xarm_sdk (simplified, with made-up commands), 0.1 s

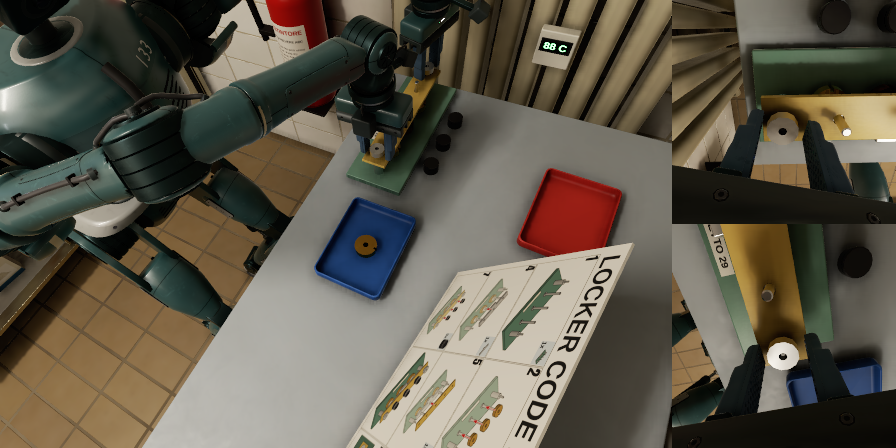R 426 172 79, 0 0 -100, 100 -2 0, 36. L 434 391 79, -1 -1 -100, -28 -96 1, 36. Base. Camera 650 -254 655, -33 39 -86, 89 44 -14
right.set_servo_cartesian([426.3, 172.3, 78.9, 180.0, -0.1, 88.7])
right.set_gripper_position(280)
left.set_servo_cartesian([434.2, 390.9, 79.3, 179.4, 0.4, -16.5])
left.set_gripper_position(278)
base.move(0.0, 0.0, 0.0)

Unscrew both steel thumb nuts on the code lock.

right.set_servo_cartesian([426.6, 172.2, 79.0, 180.0, -0.2, 88.7])
right.set_gripper_position(2)
left.set_gripper_position(0)
base.move(0.0, 0.1, 0.0)
